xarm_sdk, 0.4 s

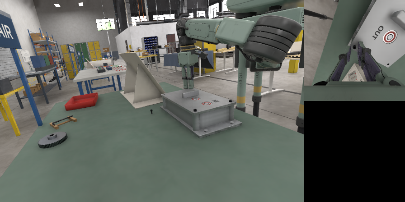R 449 -228 954, 0 0 -100, 99 13 0, 18. Base. Camera 1068 248 1139, -60 -74 -30, -75 65 -12
arm.set_servo_cartesian([449.3, -227.9, 953.7, -180.0, -0.1, 97.8])
arm.set_gripper_position(131)
base.move(0.0, 0.0, 0.0)

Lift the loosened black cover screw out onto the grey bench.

arm.set_servo_cartesian([449.1, -227.8, 953.5, -180.0, -0.1, 91.8])
arm.set_gripper_position(0)
base.move(0.1, 0.0, 0.0)
